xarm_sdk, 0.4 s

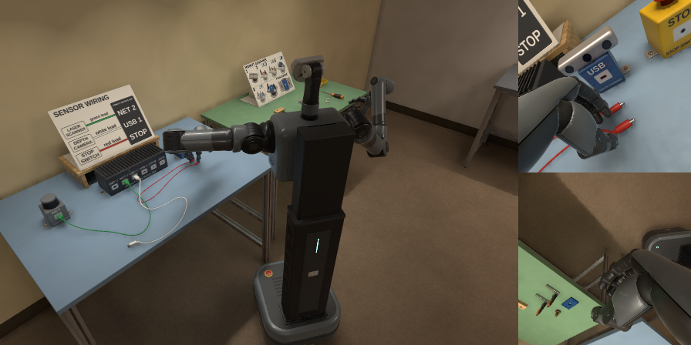R 540 -451 220, 67 69 -27, -27 -11 -96, 26, tips 17 25 124, 25 68 125, 6 68 125, -13 41 66. L 489 443 43, 0 -7 -100, -72 -69 5, 26, tips 17 -25 123, 25 -68 125, 6 -68 125, -13 -40 66. Base. Camera -1068 467 1091, 78 -19 -60, -23 -97 0
right.set_servo_cartesian([540.1, -450.8, 220.2, -105.8, 6.7, -46.4])
right.set_gripper_position(234)
right.move_thumb(16.7, 25.0, 123.5)
right.move_index(25.4, 67.7, 125.1)
right.move_middle(5.6, 68.1, 125.0)
right.move_ring(-13.1, 40.6, 66.5)
left.set_servo_cartesian([488.5, 443.5, 43.0, 177.3, -3.0, -46.1])
left.set_gripper_position(231)
left.move_thumb(17.0, -25.4, 123.4)
left.move_index(25.4, -68.1, 124.6)
left.move_middle(5.6, -67.9, 124.8)
left.move_ring(-13.1, -39.9, 66.5)
base.move(0.0, 0.0, 0.0)

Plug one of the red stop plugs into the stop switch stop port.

right.set_servo_cartesian([540.1, -450.9, 220.0, -105.8, 6.7, -46.4])
right.set_gripper_position(230)
right.move_thumb(16.8, 25.5, 124.3)
right.move_index(25.2, 67.8, 125.1)
right.move_middle(5.6, 68.2, 124.9)
right.move_ring(-13.2, 40.6, 66.6)
left.set_servo_cartesian([492.2, 440.7, 35.3, 177.3, -3.0, -45.9])
left.move_thumb(17.1, -25.4, 123.4)
left.move_index(25.3, -68.1, 124.6)
left.move_middle(5.6, -68.5, 124.8)
left.move_ring(-13.3, -39.8, 66.2)
